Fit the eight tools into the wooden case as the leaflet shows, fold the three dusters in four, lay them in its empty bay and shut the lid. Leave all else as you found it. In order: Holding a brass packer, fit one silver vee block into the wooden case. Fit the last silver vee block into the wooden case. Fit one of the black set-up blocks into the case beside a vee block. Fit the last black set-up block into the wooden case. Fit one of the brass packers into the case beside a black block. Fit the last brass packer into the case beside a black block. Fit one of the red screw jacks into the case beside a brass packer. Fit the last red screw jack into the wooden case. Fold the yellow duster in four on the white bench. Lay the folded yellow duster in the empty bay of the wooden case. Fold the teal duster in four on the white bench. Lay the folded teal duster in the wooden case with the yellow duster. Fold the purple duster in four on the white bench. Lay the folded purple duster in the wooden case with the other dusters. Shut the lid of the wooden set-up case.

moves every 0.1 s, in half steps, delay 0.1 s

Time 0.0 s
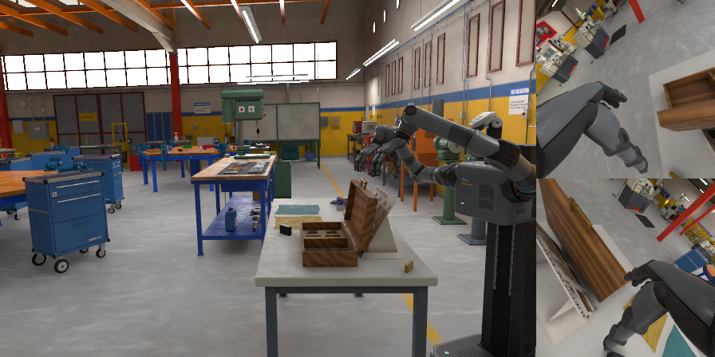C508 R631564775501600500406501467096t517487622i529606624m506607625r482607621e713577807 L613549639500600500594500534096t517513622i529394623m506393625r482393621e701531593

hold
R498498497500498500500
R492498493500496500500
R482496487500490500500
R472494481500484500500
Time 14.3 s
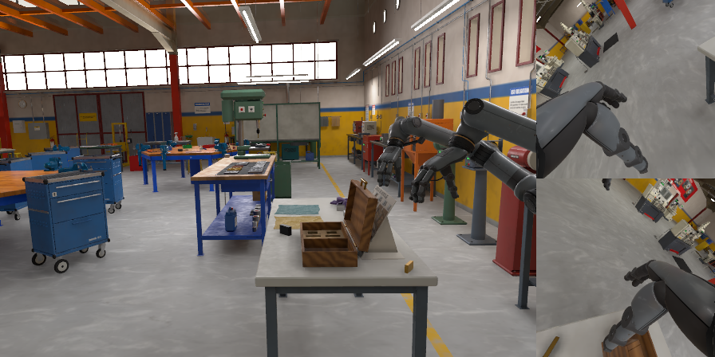C508 R615557628500600500429500429096t517487622i529606623m506607625r487539571e714535647 L610549515500600500599500514096t517513622i529394623m506393625r482393621e687531452

Rt500504501i500497501m500496500r500501496
R504504499500504500500t500509502i499491501m500491500
R507510499500508500500t500511501i499489501m500488500
R513516500500514500500t500512501i499488500m500488500
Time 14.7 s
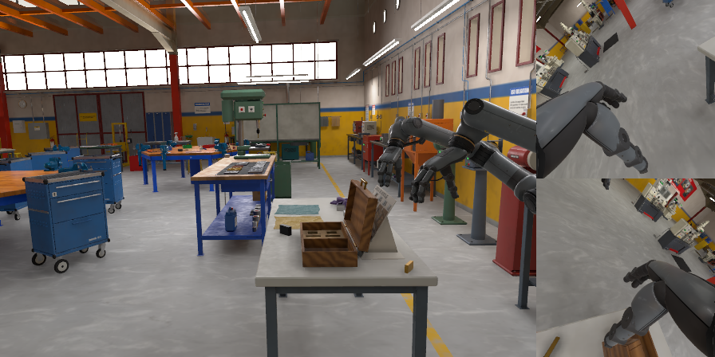C508 R615558628500600500428500431090t517493623i528599625m506601625r487540567e715535648 L610549515500600500599500514096t517513622i529394623m506393625r482393621e687531452

R517522499500520500500t500512500i499489500m500488500
R523528497500526500500t500512500i499488500m500488500
R526534494500530500500t500512500i499488500m500488500
R529538495500532500500t500502500i500499500m500499500
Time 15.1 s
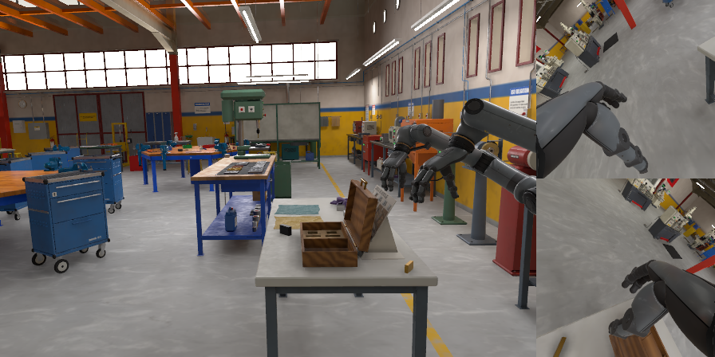C508 R619563627500600500418500443061t517508624i527585625m506586625r487540567e719545654 L610549515500600500599500514096t517513622i529394623m506393625r482393621e687531452

R529540495500534500500t500514499i500494500m500494499r500500498
R529540495500534500500t500501500i500497500m500497500r500500499
R529538495500534500500t500503500i500495500m500495500
R530538496499534498500t500509499i500495499m500495499
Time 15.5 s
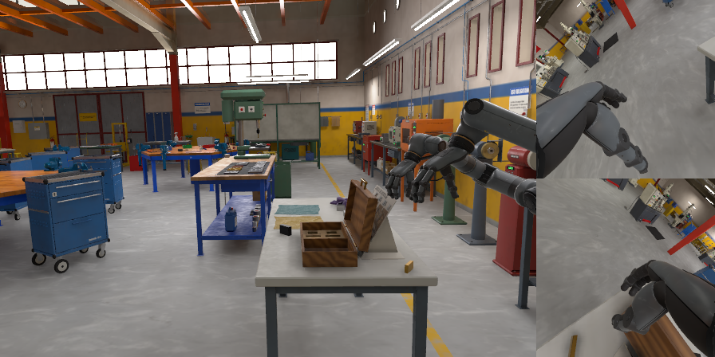C508 R626572626500600500406500466046t517516624i526579625m506580624r487540566e725559659 L610549515500600500599500514096t517513622i529394623m506393625r482393621e687531452

R529540498499534498500t500499500i500499500m500499500r500500501
R527540496500532500500t500499500e531524504
R527542496500532500500m500501501
R524546498500534500500
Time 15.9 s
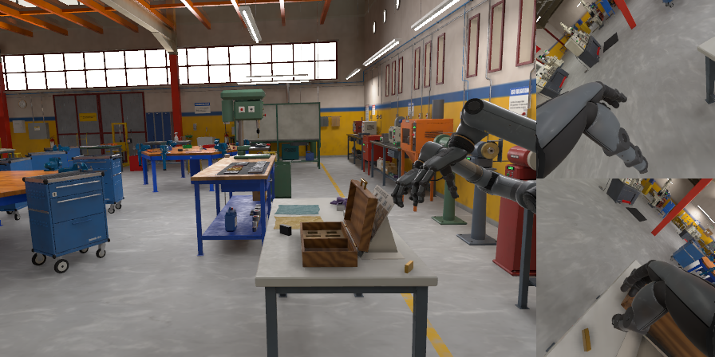C508 R633581626500600500400500493044t517516624i526577625m506578624r487540567e734568660 L610549515500600500599500514096t517513622i529394623m506393625r482393621e687531452

R518552503500534500500
R515562509500532497500
R510570513500532497500
R505576516500534500500
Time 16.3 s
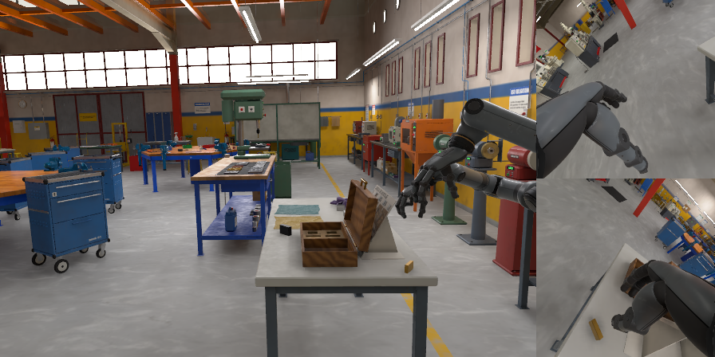C508 R636592627500600500401500515045t517516624i526577625m506578625r487540567e738572660 L610549515500600500599500514096t517513622i529394623m506393625r482393621e687531452

R502580519500534500500
R502582519500534500500e507494499
R502584519500532500500e503488500
R501580520500532500500
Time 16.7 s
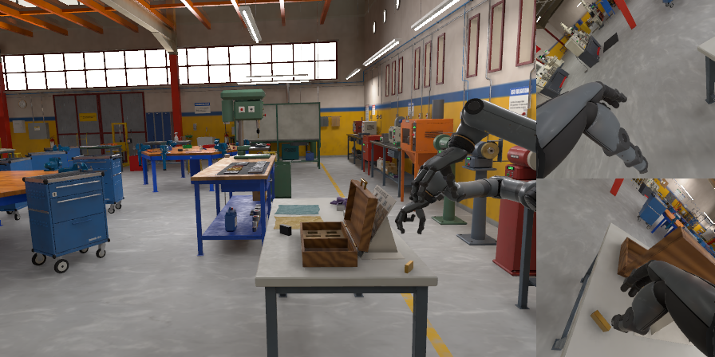C508 R637610631500600500408500540045t517516624i526577625m506578625r487540567e741572660 L610549515500600500599500515096t517513622i529394623m506393625r482393621e687531452

R499574518500530500500
R500562516500526500500
R502550512500520500500
R502532509501514502500
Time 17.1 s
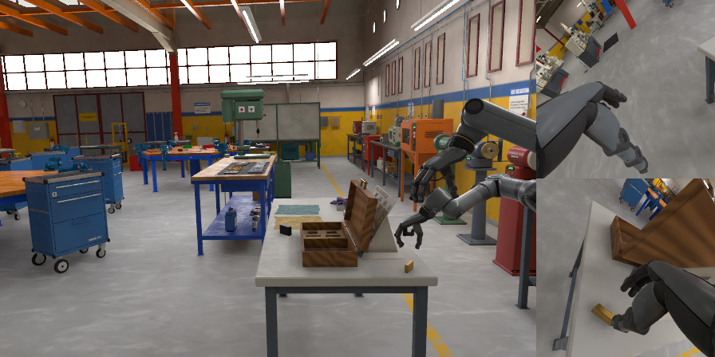C508 R637625635501600500419501558045t517516624i526577625m506578625r487540567e739570660 L610549515500600500599500514096t517513622i529394623m506393625r482393621e687531452

R501520504501508502500
R501510502500504500500
hold
hold
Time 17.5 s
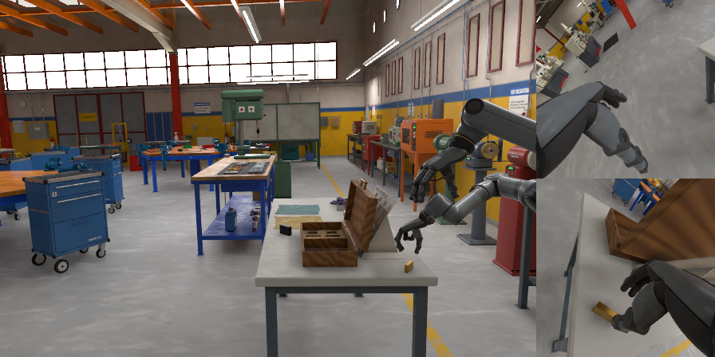C508 R637629635500600500422500562045t517516624i526577625m506578625r487540567e738569660 L610549515500600500599500514096t517513622i529394623m506393625r482393621e687531452

R500502500t500502500i500498500m500499500
R500506500t500506500i499495500m500495500
R500514500i499495500m500495500
R502520499t500505500i500496500m500495500
R502524499t501509498i500495499m500495499r500500499
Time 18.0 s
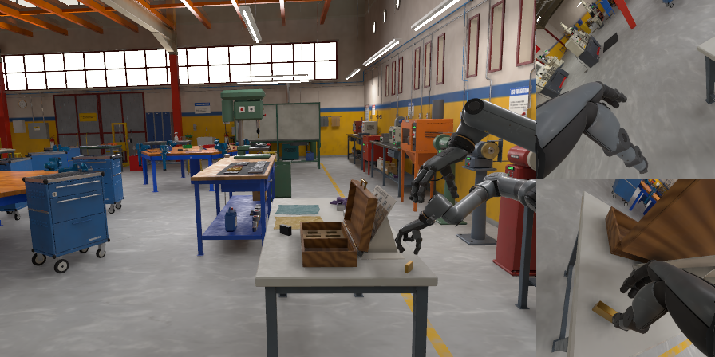C508 R637630635500600500422500562037t517520624i526573625m506574625r487540567e738569660 L610549515500600500599500514096t517513622i529394623m506393625r482393621e687531452

R502528499t500501500i500499500m500498500r500499500e492490499
R502530499r500499500
R500530500r500500501
R500528500r500501500
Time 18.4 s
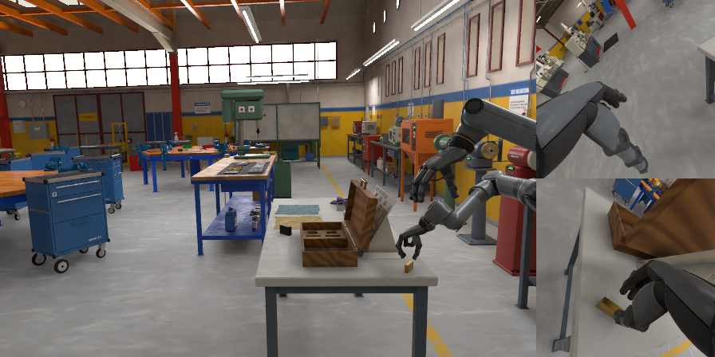C508 R637637635500600500422500562031t517523623i526571625m506571625r487540567e736568660 L610549515500600500599500514096t517513622i529394623m506393625r482393621e687531452

R500524500
R500520500
R500516500
R502512499
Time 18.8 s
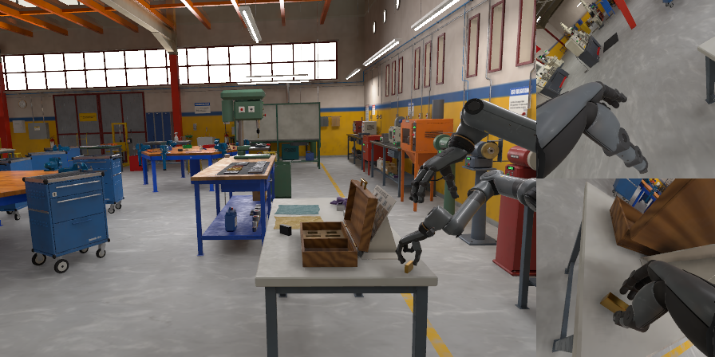C508 R637642635500600500422500562031t517523624i526571625m506571625r487540567e734567660 L610549515500600500599500514096t517513622i529394623m506393625r482393621e687531452

R500506500
hold
R500500500
hold
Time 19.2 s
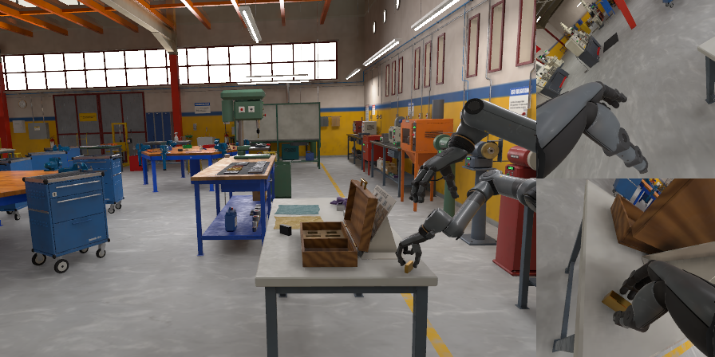C508 R637644635500600500422500562032t517523624i526571625m506571625r487541567e734567660 L610549515500600500599500514096t517513622i529394623m506393625r482393621e687531452

hold
Rt500503500i500497500m500497500
Rt500505500i499494500m500495500
Rt500505500m500495500
Rt500505500i499494500m500495500
Rt500504500i499494500m500495500
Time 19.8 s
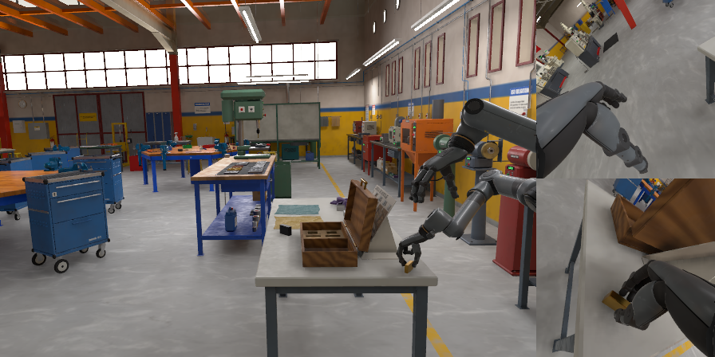C508 R637644635500600500422500562022t517527624i525565625m506566625r487541567e734567660 L610549515500600500599500514096t517513622i529394623m506393625r482393621e687531452

Rt500504500i499494500m500495500
Rt500504500i499494500m500495500
Rt500504500i499494500m500495500
Rt500502500i500499499m500495500
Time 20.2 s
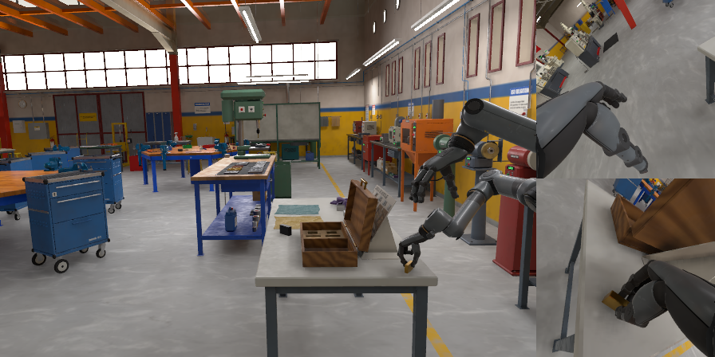C508 R637644635500600500422500562012t517531624i525560625m506560625r487541567e734567660 L610549515500600500599500514096t517513622i529394623m506393625r482393621e687531452

Rt500505498i500495498m500498498
Rt501515495i499491497m500494497r500500498
Rt503524491i499487496m500490495r500500497
Rt503526490i499486495m500489495
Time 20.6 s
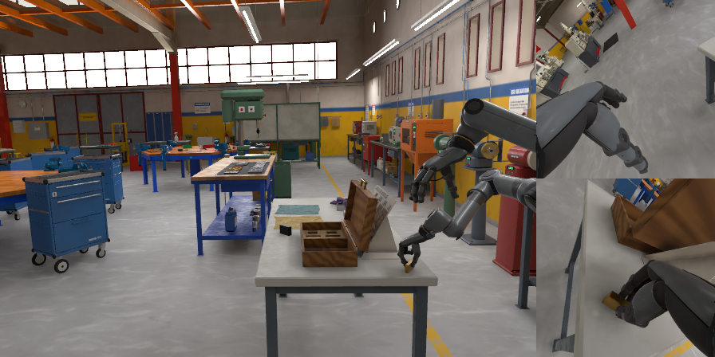C508 R637644635500600500422500562009t517532623i524558625m506559624r487541566e734567660 L610549515500600500599500514096t517513622i529394623m506393625r482393621e687531452

Ri499485494m500488494r500500497
Rr500500497
hold
Rr500500497
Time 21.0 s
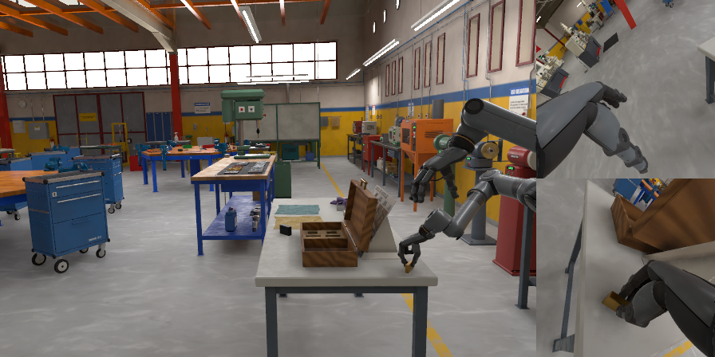C508 R637644635500600500422500562008t516533623i524557625m506558624r487541562e734567660 L610549515500600500599500514096t517513622i529394623m506393625r482393621e687531452

hold
R500496500
R500490500t504526490r500501497
R500482500
R502476499
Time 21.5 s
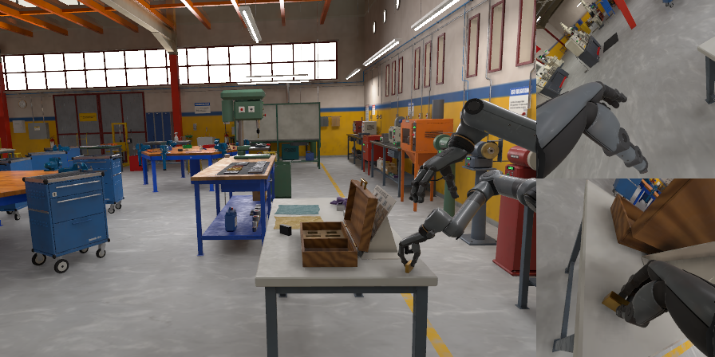C508 R637643635500600500422500562008t516533623i524557625m506558624r487541559e734567660 L610549515500600500599500514096t517513622i529394623m506393625r482393621e687531452

R502468499e510498500
R502462499r500501499
R499460498
R500462500
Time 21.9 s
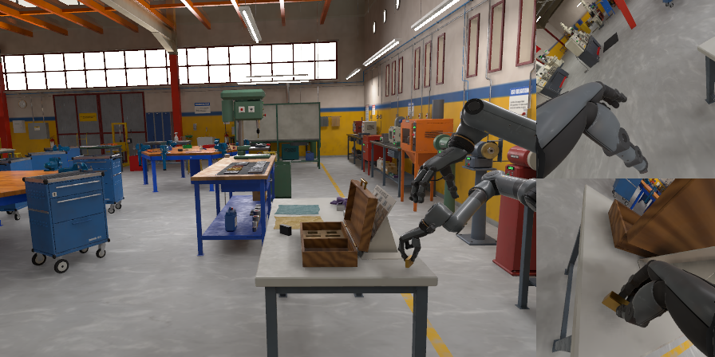C508 R637637635500600500422500562008t516533623i524558625m506558624r487542557e736568660 L610549515500600500599500514096t517513622i529394623m506393625r482393621e687531452

R502468499
R502474499
R500480500
R500486500
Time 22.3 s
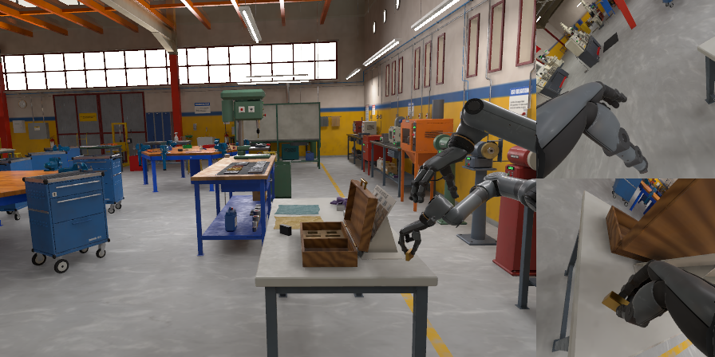C508 R637630635500600500422500562008t516533623i524558625m506558624r486543556e738569660 L610549515500600500599500514096t517513622i529394623m506393625r482393621e687531452

hold
hold
hold
R503490498500498500500
R506480495500496500500
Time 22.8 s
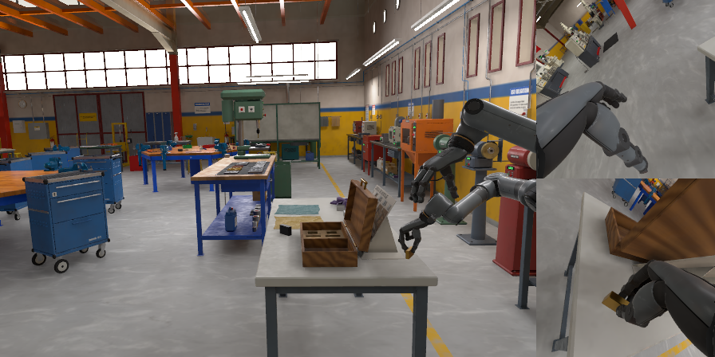C508 R637629635500600500422500562008t516533623i524558625m506558624r486543556e738569660 L610549515500600500599500514096t517513622i529394623m506393625r482393621e687531452

R511466494500492500500
R515452490500488500500e527510499
R520438487500484500500e529514498
R525428483500482500500e532516498
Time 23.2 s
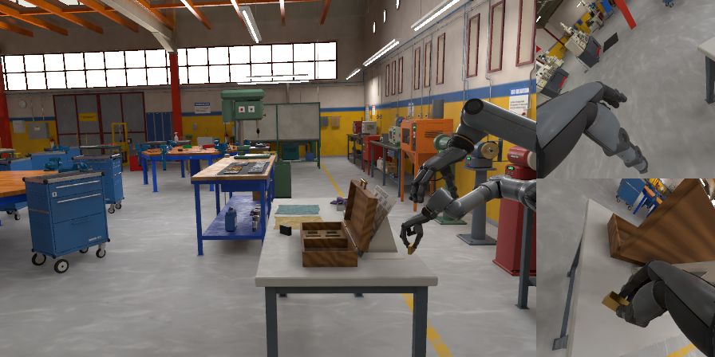C508 R639622634500600500418500558008t516533623i524558625m506558624r486543556e742572660 L610549515500600500599500514096t517513622i529394623m506393625r482393621e687531452

R526424484500478500500t505526490e525520496
R526426484502478499500e517520496
R521436488500480500500e516512498
R517452492500480500500e517498499
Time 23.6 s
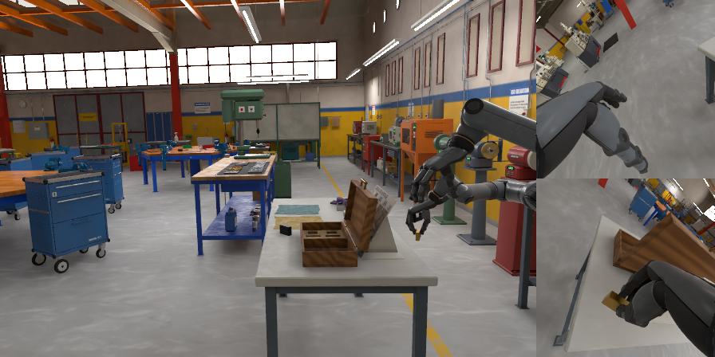C508 R644607631500600500411500545008t517533623i524558625m506558624r486543556e748576659 L610549515500600500599500514096t517513622i529394623m506393625r482393621e687530452

R516458495500482500500e527448499
R518454493499478498500e537418496 Le500496500
R521450491500472500500e535448493
R521448494501468502500e519508498
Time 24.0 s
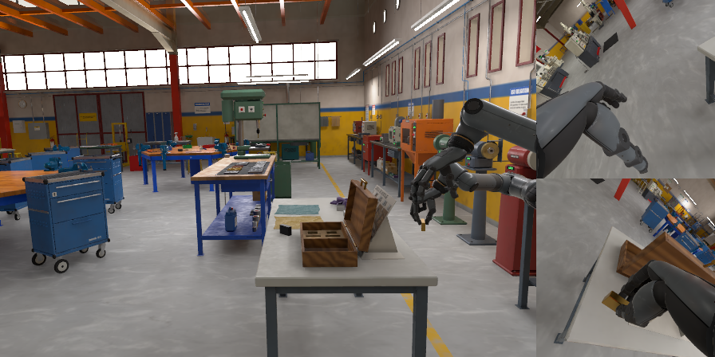C508 R649596629500600500404500528008t517533623i524558625m506558624r486543556e755565658 L610549515500600500599500514096t517513622i529394623m506393625r482393621e687530452

R520448497500466500500e503540500
R519450498500468500500e493542501
R520450497500468500500e486540501
R522448495500466500500e481530502
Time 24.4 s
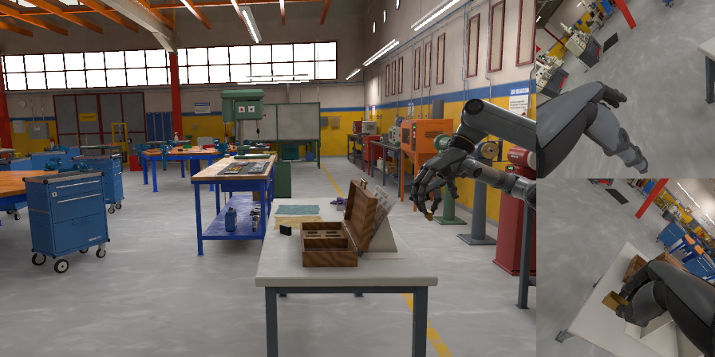C508 R653586628500600500400500507008t517533623i524558625m506558624r486543556e756572658 L610549515500600500599500514096t517513622i529394623m506393625r482393621e687531452

R523452497502466499500
R522450498502468499500
R520450497499468498500
R520452497499468498500
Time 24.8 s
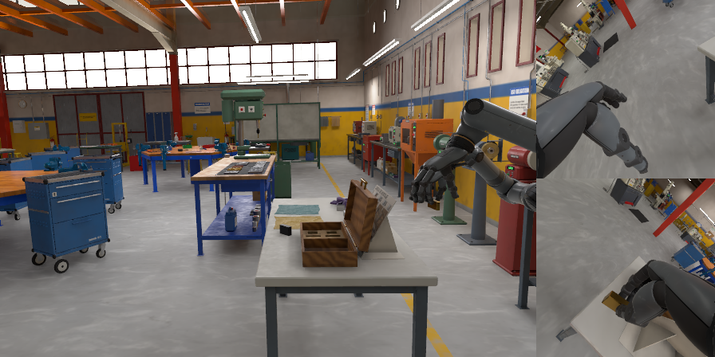C508 R657576628500600500402500482008t517533623i524558625m506558624r486543556e752576659 L610549515500600500599500514096t517513622i529394623m506393625r482393621e687531452

R520452497500468500500
R517458496500472500500
R513466497500478500500e494478502
R510476500502484499500
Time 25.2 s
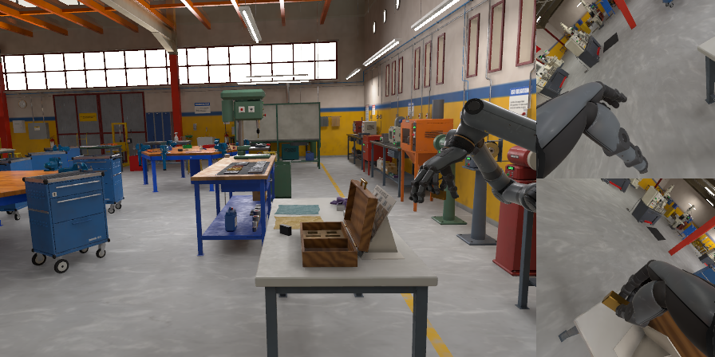C508 R661566627500600500408500460008t517533623i524558625m506558624r486543556e747576659 L610549515500600500599500514096t517513622i529394623m506393625r482393621e687531452

R507484499502490499500
R504490499
hold
hold
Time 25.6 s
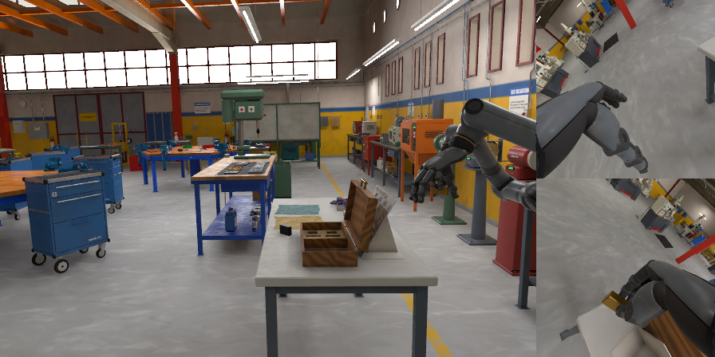C508 R663563627500600500412500453008t517533623i524558625m506558624r486543556e747573660 L610549515500600500599500514096t517513622i529394623m506393625r482393621e687530452

hold
L501500502
L502500506506500501500
L503502513514498499500
L505504522522498498500
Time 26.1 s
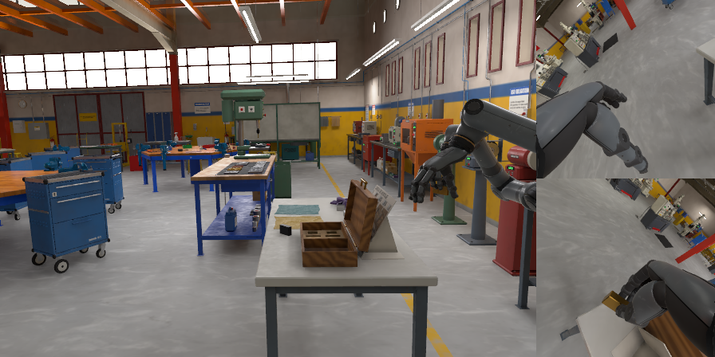C508 R663563627500600500412500453008t517533623i524558625m506558624r486543556e747573660 L610549516500600503599499515096t517513622i529394623m506393625r482393621e687531452

L506504531529496498500e501510489
L510502538537494496500e503510485
L513500546548494493500e503512482
L516494552555492489500e502518480
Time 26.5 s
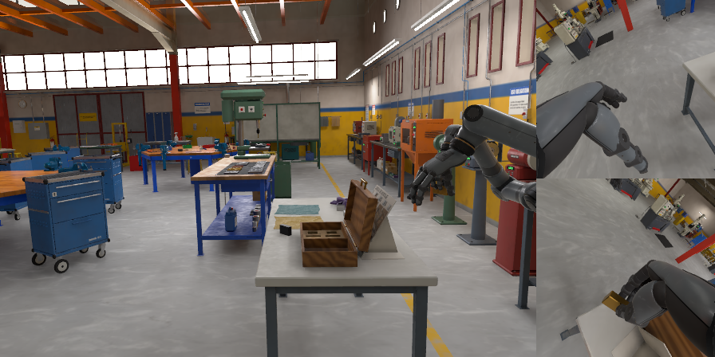C508 R663563627500600500412500453008t517533623i524558625m506558624r486543556e747573660 L612550526503595531598491517096t517513622i529394623m506393625r482393621e687534449

L518486552562488484500e501522479
L522476554569484478500e503524475
L524462553577480472500e503526472
L523450545584476464500e503528472
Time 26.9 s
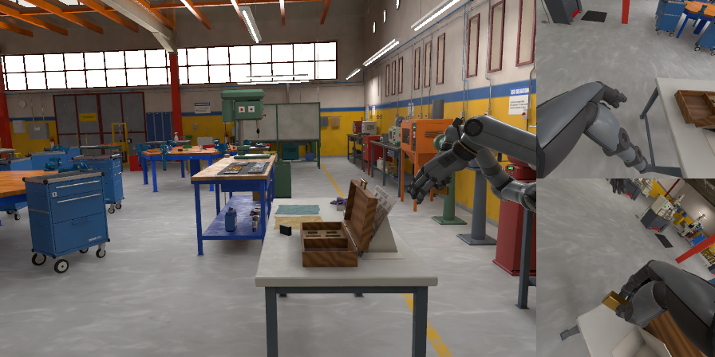C508 R663563627500600500412500453008t517533623i524558625m506558624r486543556e747573660 L616545538509572569594471518096t517513622i529394623m506393625r482393621e687537445

L520438535589474455500e506530469
L515428522593472446500e509532467
L505420503597472436500e513536464
L495416484601470425500e514534466
